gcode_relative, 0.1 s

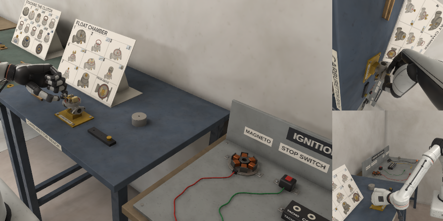R 516 302 84, 23 -91 -34, 95 29 -14, 0, tips 24 52 154, 26 82 157, 9 62 105, -14 57 94, -31 55 85. Camera -61 -750 717, 64 57 -51, 68 -73 4

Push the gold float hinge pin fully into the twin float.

G91 G1 X-0.1 Y-1.5 Z0.0
